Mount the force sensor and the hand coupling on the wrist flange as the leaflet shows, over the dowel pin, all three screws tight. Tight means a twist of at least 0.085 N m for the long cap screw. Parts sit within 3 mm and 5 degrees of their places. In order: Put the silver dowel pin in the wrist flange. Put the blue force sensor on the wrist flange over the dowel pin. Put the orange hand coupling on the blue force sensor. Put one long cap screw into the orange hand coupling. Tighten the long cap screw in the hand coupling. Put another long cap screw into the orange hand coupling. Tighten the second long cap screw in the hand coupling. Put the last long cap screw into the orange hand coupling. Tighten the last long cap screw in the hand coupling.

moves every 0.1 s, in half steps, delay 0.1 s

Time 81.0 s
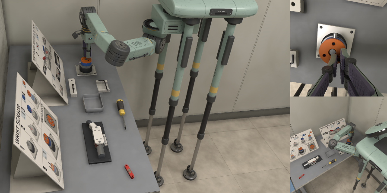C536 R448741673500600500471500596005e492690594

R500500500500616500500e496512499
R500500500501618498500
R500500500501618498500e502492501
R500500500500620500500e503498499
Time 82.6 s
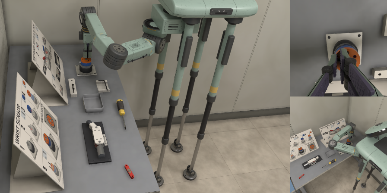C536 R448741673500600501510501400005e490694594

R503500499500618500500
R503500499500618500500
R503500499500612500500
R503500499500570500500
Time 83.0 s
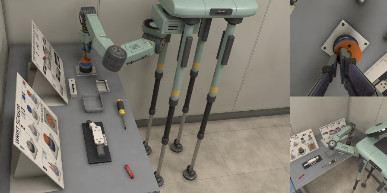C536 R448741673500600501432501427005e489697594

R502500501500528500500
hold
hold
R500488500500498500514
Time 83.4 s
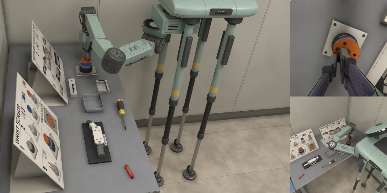C536 R448741673500600500418500443005e488700594

R501478498500498500507
R497474497
R493474495499494502500
R499488497499476502500
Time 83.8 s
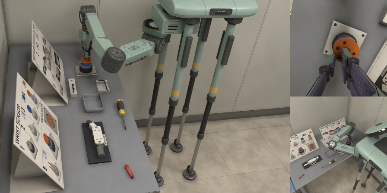C536 R448738673501600501418501442013e488699595

R500506500500450500500
R502506501500418500500
R501502503500394500500e515456499
R499500502500380500500
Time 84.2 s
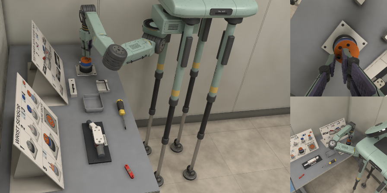C536 R448738673500600500450500414013e489696594

R498500499500376500500
R499500497500376500500
R500500500500376500500
R500500500501378498500
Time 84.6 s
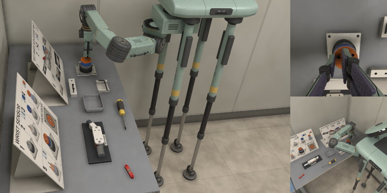C536 R448738673500600500534500406013e493685595

R500500500500378500500e509478503
R499498497500376500500e508486501
R500500500500376500500e503500497
R500500500500376500500e501502498
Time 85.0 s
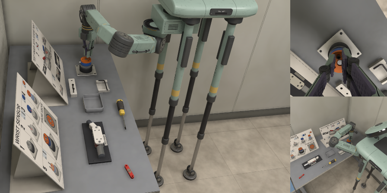C536 R448738673500600500594500466013e495679596

R500500500500376500500e501504498
R500500500500376500500e503498499
R500500500500376500500e502496501
R500500500500376500500e499506497
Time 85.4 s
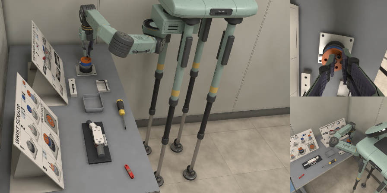C536 R448738673500600500586500551013e495679596

R500500500500378500500e502498501
R500500500500376500500e500500500
R501500498500378500500e504494501
R500500500500376500500e498506499
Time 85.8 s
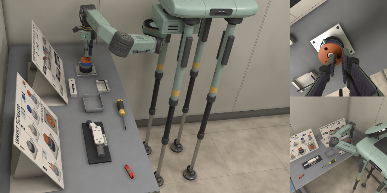C536 R448738673500600500516500599013e495679596

R502500501500376500500e497504501
R502500501500376500500e498504499
R500500500500380500500e504490501
R500508500501402498500e498506499
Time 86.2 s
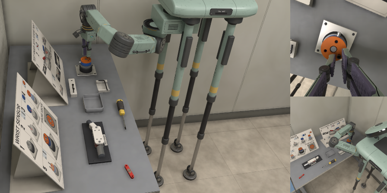C536 R448738673500600500434500575013e495679596

R503514499501430498500e497514497
R503514499500462500500e497512497
R500506500500486500500
hold
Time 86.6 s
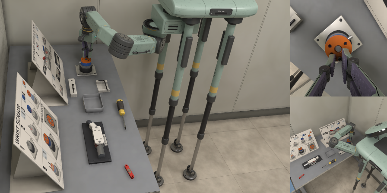C536 R449741673500600500409500541013e495680595

hold
R500498500500500500494
hold
hold
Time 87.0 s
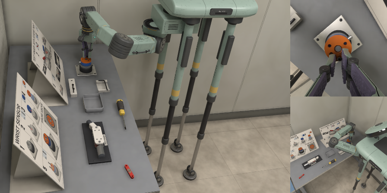C536 R448740673500600501408500540010e495680595

hold
R503502499500508500500
R501502498500550500500
R501502498500594500500
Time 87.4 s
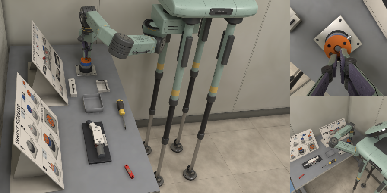C536 R448740673500600501411500545006e495681595

R501502498500618500500
R498502499500622500500e482550496
R498502499500626500500
R498502499500624500500
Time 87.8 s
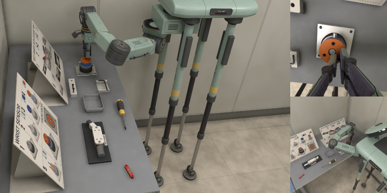C536 R448740673500600500472500596006e492689594

R498502499500624500500e493512502
R498502499500624500500
R497502501500624500500e503490499
R499502502500622500500
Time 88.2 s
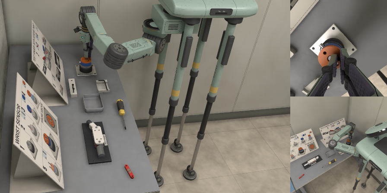C536 R448740673500600500557500582005e490694594

R499502502500622500500e503492499
R499502502500624500500e500498500
R499502502500624500500e500498500
R499502502500622500500e501500498
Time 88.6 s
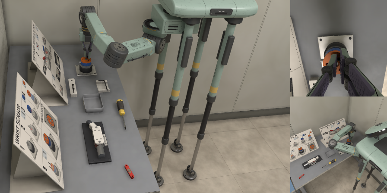C536 R448740673500600500599500510005e490692594

R499502502500624500500
R501502503500624500500e501502498
R501502503500624500500e501502498
R502502501500624500500e502496501
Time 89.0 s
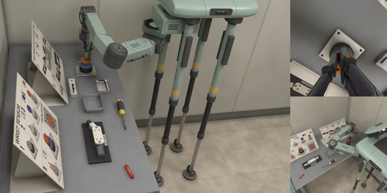C536 R448740673500600500571500430005e490694595

R502502501501624498500e500500500
R502502501501622498500e500502500
R502502501500624500500e503498499
R502502501500624500500
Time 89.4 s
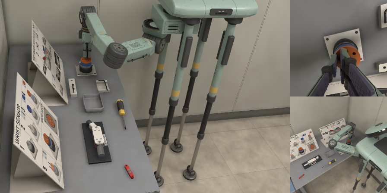C536 R448741673500600500491500400005e490693594

R503502499500622500500
R503502499500616500500
R500502500500576500500
R500502500500530500500
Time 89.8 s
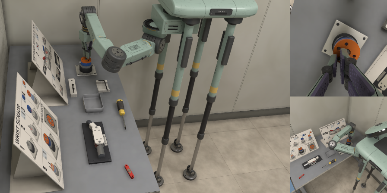C536 R448741673500600500421500439005e488699594

hold
hold
R500492500500498500507
R498484499500494500500
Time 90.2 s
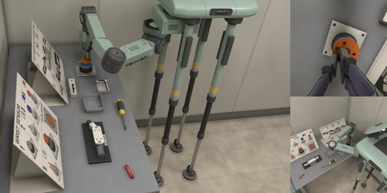C536 R448741673500600500417500444005e488700594

R498482499500476500500e504478499
R498492499500450500500e509470499
R500500500500418500500
R500500500500392500500
